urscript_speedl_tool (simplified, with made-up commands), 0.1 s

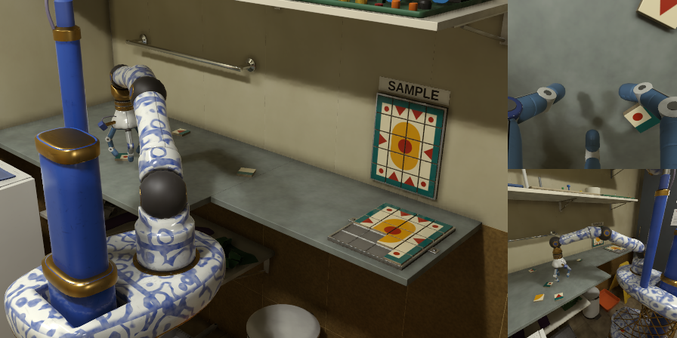R -398 783 1966, 1 100 -1, -33 1 94, 68, tips 0 -42 147, 36 21 147, -36 21 147. Base. Camera 838, 0 39 92, 100 -1 0

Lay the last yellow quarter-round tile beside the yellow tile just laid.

speedl(in_tool([0.003, -0.002, -0.001, 0.00, 0.00, 0.00]), a=5)
rq_move(133)
set_thumb([0.000, 0.000, 0.000])
set_index([0.000, 0.000, 0.000])
set_middle([0.000, 0.000, 0.000])
set_base([-0.168, -0.016, -0.01])
